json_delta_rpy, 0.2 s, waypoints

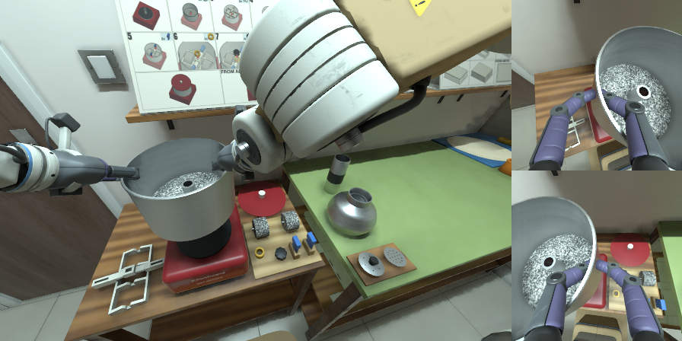R 436 -45 373, 71 14 -69, 5 -99 -15, 0, tips 0 -8 145, 0 4 145. L 457 176 373, 67 -27 -69, -24 -96 14, 0, tips 0 5 145, 0 -7 145. Base. Head -14 38. Camera 113 -19 616, 76 -19 -62, -24 -97 0

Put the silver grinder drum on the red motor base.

{"right": {"position": {"x": -0.4, "y": -2.6, "z": -10.4}, "rotation": {"roll": -0.1, "pitch": 0.1, "yaw": 0.0}, "thumb": {"thumb_x": 0.0, "thumb_y": 30.9, "thumb_z": -21.0}, "index": {"index_x": 0.0, "index_y": -39.0, "index_z": -30.1}}, "left": {"position": {"x": -0.2, "y": -1.6, "z": -11.7}, "rotation": {"roll": -0.1, "pitch": 0.0, "yaw": -0.1}, "thumb": {"thumb_x": 0.0, "thumb_y": -28.4, "thumb_z": -20.5}, "index": {"index_x": 0.0, "index_y": 41.8, "index_z": -33.8}}, "base": {"forward": 0.0, "left": -0.1, "turn_left": 0.0}, "head": {"pan": 0.1, "tilt": 0.0}}
